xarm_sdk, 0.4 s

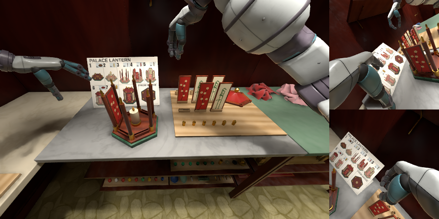R 821 -69 319, 7 4 -100, 93 37 8, 19, tips 21 38 153, 34 77 155, 9 78 155. L 725 395 206, 25 -24 -94, -66 66 -35, 119, tips 22 14 152, 30 -130 154, 6 -130 154. Base. Head -1 39. Camera 265 -2 434, 78 -2 -63, -2 -100 0
right.set_servo_cartesian([820.6, -69.0, 318.9, 175.7, -0.5, 111.8])
right.set_gripper_position(137)
right.move_thumb(21.0, 38.1, 153.5)
right.move_index(33.9, 77.4, 154.7)
right.move_middle(9.1, 78.0, 154.9)
left.set_servo_cartesian([724.7, 395.4, 206.0, -159.4, 0.5, -135.0])
left.set_gripper_position(850)
left.move_thumb(21.5, 13.5, 151.9)
left.move_index(29.9, -129.7, 153.6)
left.move_middle(5.8, -130.2, 154.5)
base.move(0.0, 0.0, 0.0)
head.move(-1.4, 38.7)

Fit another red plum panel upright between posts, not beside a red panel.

right.set_servo_cartesian([851.0, -121.5, 264.9, 175.5, -0.3, 95.4])
right.set_gripper_position(139)
right.move_thumb(21.0, 38.2, 153.5)
left.set_servo_cartesian([724.8, 395.3, 206.1, -159.5, 0.4, -134.9])
